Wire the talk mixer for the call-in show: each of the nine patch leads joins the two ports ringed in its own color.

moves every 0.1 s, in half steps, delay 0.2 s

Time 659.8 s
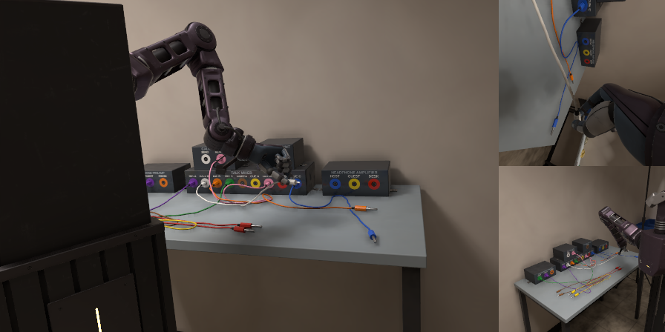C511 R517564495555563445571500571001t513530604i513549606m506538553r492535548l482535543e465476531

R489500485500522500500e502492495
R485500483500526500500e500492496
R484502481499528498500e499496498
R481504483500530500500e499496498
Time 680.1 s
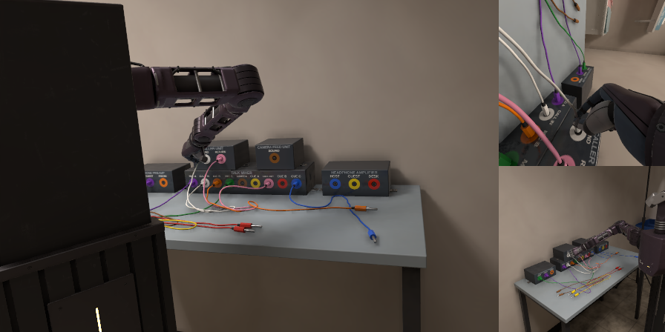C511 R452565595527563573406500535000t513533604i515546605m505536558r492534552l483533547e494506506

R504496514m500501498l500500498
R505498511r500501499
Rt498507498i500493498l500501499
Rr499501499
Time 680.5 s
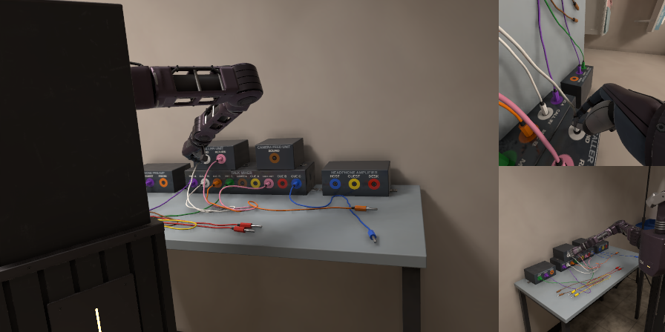C511 R452564596527563573406500535000t515532604i514546605m505537556r492533550l482533545e493505507

hold
hold
R506502508t498506498i501495498r500501500
R510502511t498504499i501496499
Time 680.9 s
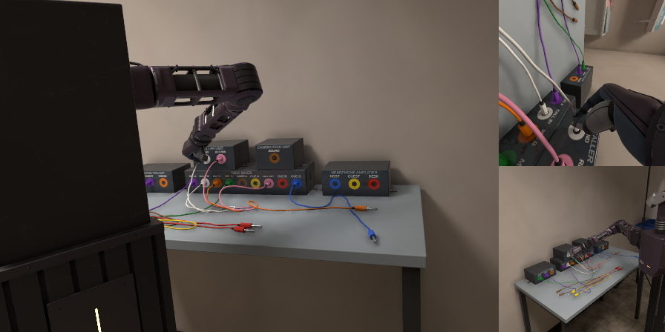C511 R452564596527563573406500535000t515532604i514546605m505537555r491535549l482534545e493505507

R512504516t497503499i500497499m500500501r500500501l500500501
R513504523i500497499
R515504528i500498499m500499502r500499501l500499502
R517504532t498502500i500499500r500500501
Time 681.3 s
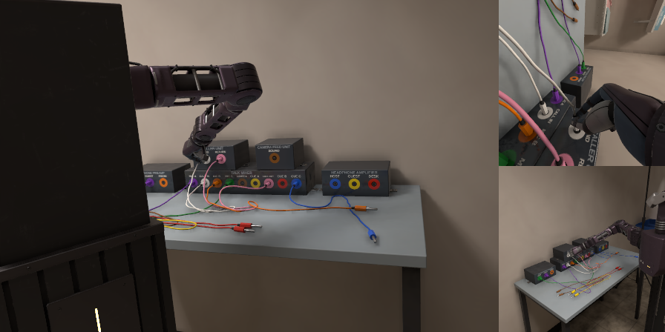C511 R452564596526563573406500534000t516532604i514546605m505537556r492535550l482534545e493505508

Rt498501500i500498500m500500499r500501500l500500499
Rt500499500i501498499r500501499l500501499
Rt501498500i500499499r500500499
Rt501496500i500501499
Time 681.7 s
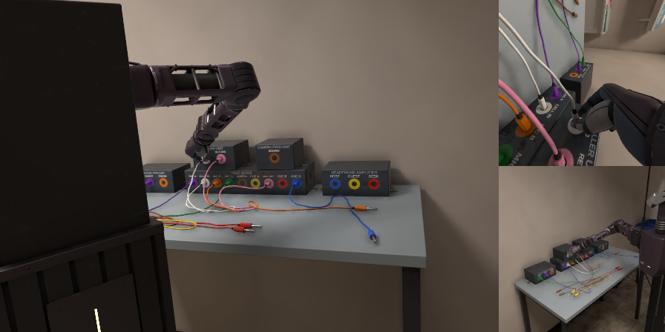C511 R454565600527563573406500535001t515530605i513551606m505537557r492535551l482534546e492505509

Rt499493499i500505499m500500502r500499502l500500501
Rt498494499i500506499r500499504
Ri499505499l501498503
R496498497t498499500i499502500m500500502r500499502
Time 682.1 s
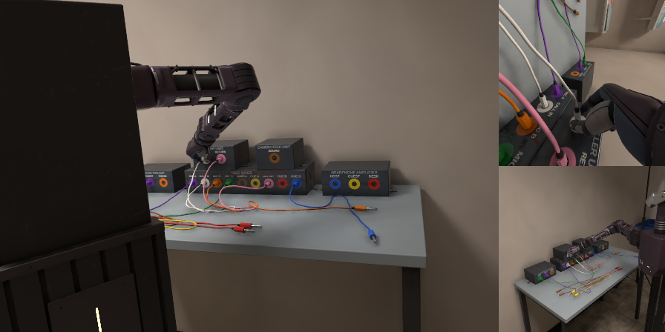C511 R455565600528563573406500535008t515525605i513554605m505537557r492534551l481534546e492505509

R495498494r500500502l501499502
R492498488i500499500m500500502l500500502
R491498485i500499500m500500502
R491498485
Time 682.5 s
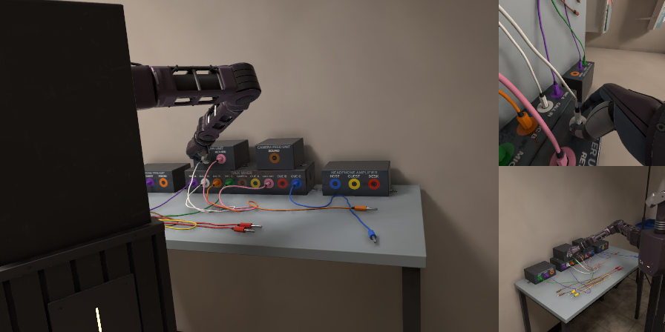C511 R454565600528563573406501535012t513522604i513557605m505537559r492534555l482533548e492505509

R491498486m500500502
R492498488
Rm500500502
hold
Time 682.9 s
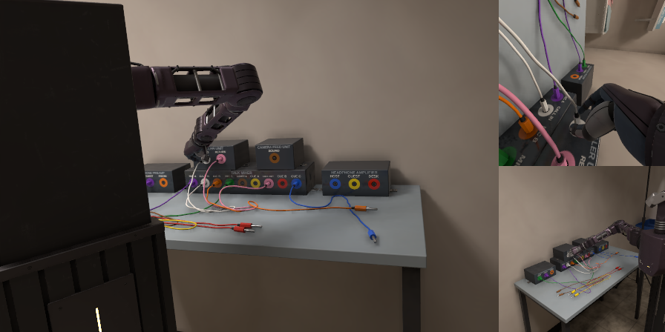C511 R453564597528563573406500535012t513523604i513557605m505537561r492534555l482533550e493505507

hold
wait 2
R496500495
R494502492
R495502494501502502500
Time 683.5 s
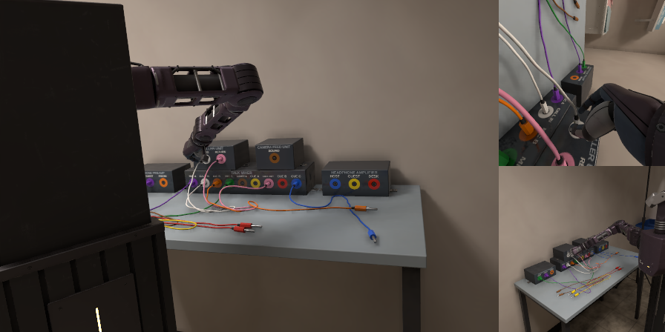C511 R452564596528563573406500535011t513523604i513557605m505537562r492534555l482533550e493505507

hold
R499500498
hold
Rt500505500i500496500
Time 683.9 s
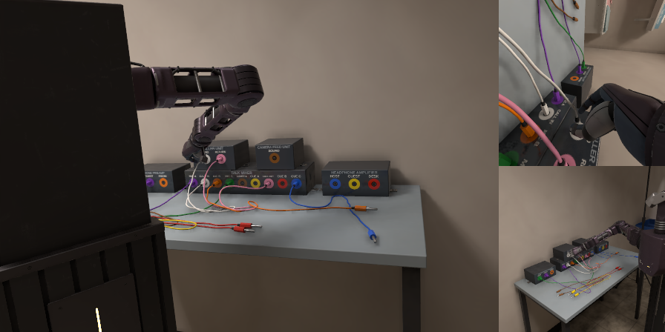C511 R452565595528563573407500536011t513523604i513557605m505537562r492534555l482533550e494506506

hold
Ri500496500
Rt499504500i500496500
Rt499504500i500496500
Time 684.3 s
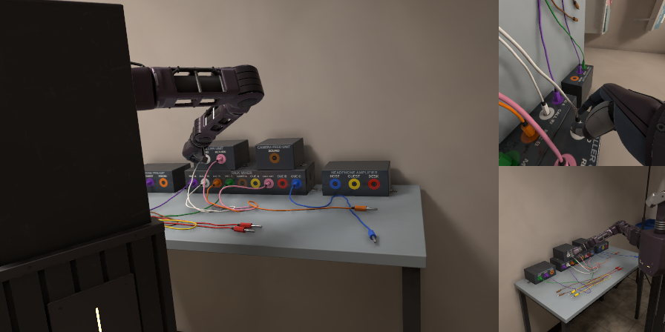C511 R452565595528563573407500536005t513527604i513553605m505537562r492534555l482533550e494506506

Rt500504500i501496500
Rt500502499
Rt501509497i501491497m500500498r500500499l500500499
Rt502517493i503483493m500500497r500500497l500500498
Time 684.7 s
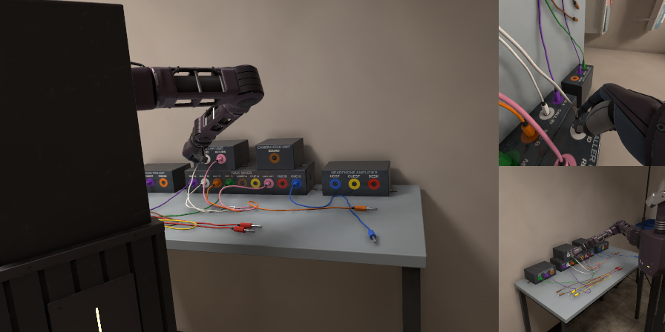C511 R452565595528563573407500536000t512531604i513549605m505537563r492534555l482533550e494506506

Rt503522491i504479490l501500498
R498498501m500500497l501501498
R497498504m500500497r500500498l501501498
R499496507r500500498
